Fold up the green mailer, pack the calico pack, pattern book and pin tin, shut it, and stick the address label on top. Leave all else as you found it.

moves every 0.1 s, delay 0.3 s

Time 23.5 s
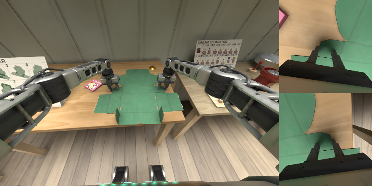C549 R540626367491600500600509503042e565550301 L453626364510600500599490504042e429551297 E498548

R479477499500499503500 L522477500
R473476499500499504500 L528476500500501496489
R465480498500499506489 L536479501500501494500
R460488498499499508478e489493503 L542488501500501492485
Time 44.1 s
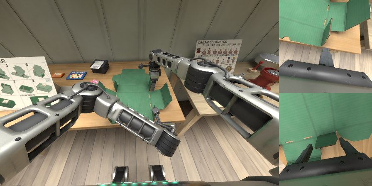C549 R520616369500600500497500600089e546546303 L521620299505579562600492502000e455559294 E498548

R502495489 L501494512e497491504
R501491487 L500489514e497491504
R500489484 L498486518e494489505
R500489481498500500497e526490501 L498485523e493488505
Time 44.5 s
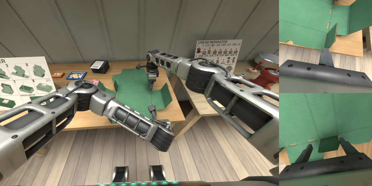C549 R517616366500600500498500600090e547546303 L518620302505579561600492502000e451558296 E498548

R500489477 L498487526501499500500e492488505
R501491474496499500494 L497489528
R501494473495499500500 L497491529
R500498474494500500493 L496494530
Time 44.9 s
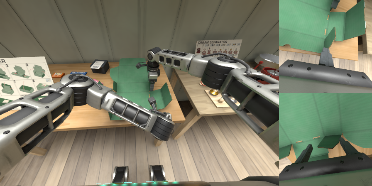C549 R517610361500600502498497600089e559542304 L518613309506579561600491502000e449553298 E498548

R499500477494500499500 L496498529
R498503479494500499492 L496500528
R498506482 L496501523e496494502
R498509486499500500492 L497502519
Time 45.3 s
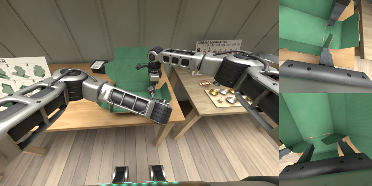C549 R517606351500600499497501600078e568540303 L518608319506579561600491502000e446549299 E498548

R498514487501500500500 L497501517
R497518487502500500500 L497499513
R498518488 L496487503
R500503500501500501500 L495474484499500499510
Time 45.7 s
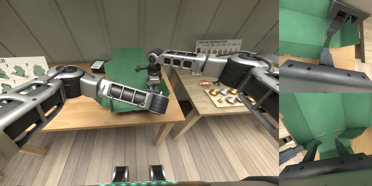C549 R516606346500600499497501600059e571540303 L517609325506580560600491502000e444547300 E498548

L479467477492501497508
L460470478485502496500e448482498
L447474483483502495504e432480491
L442477489482502494507e427482481
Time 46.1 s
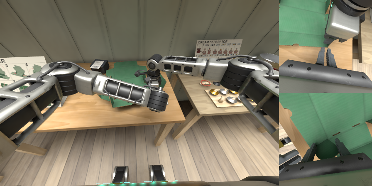C549 R516611343500600500497500600063e573542302 L514601323507580559599490502008e442545301 E498548

L440483500484502495500
L439488510486503496500
L439492516488503497500
L439493519489502497504
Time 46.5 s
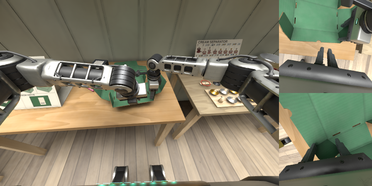C549 R516611343500600500497500600063e573542301 L491589317515591538598483503013e415537296 E498548

L439495520489502497500
L439497521490502497500e475496473
L441501521491502498500e483496480
L443505521492502498503
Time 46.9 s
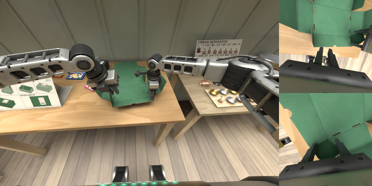C549 R516611343500600500497500600063e573542301 L465586324521596520597478503017e391534281 E498548

L446512522493502497500
L452520521494502496500
L472533513496502493500
L492543506498501490504
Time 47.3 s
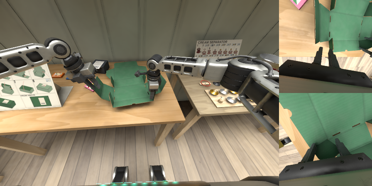C549 R516612343500600500497500600063e573542301 L439587333526596507596474503020e383534272 E498548

L504548503500500489500
L508544501501500490500e505520501
L506528500501500494500
hold
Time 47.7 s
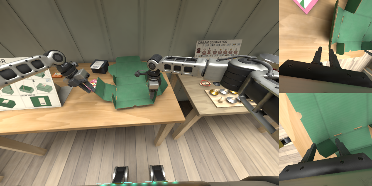C549 R516612343500600500497500600063e573542301 L429602338538592501592462503024e383540271 E498548

hold
hold
hold
hold
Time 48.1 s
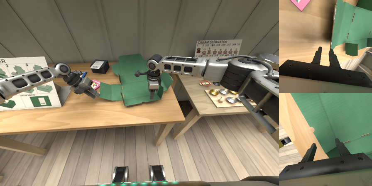C549 R516612343500600500497500600063e573542301 L431612338545589501589455502024e384546271 E498548

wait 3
R500490499 L497488500
R500480500 L493477500
R500475501500501500500 L493472500
R501475502500503500485 L495472500500499501495
R504472508502512503500 L499469503501495504500
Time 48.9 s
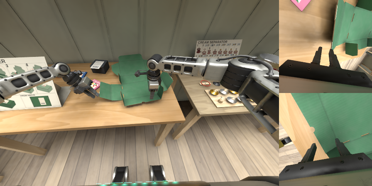C549 R516610343500600500497500600063e574542301 L431610338545589501589455503024e384545271 E498548

R507469515504523505482e511485498 L506466505503491508493
R510469521504532507500e512486497 L513466506504488511500
R511471524504536508488e511488497 L519469508504487512496
R513477525503537509500e511492496 L528477511505489511500e511485517
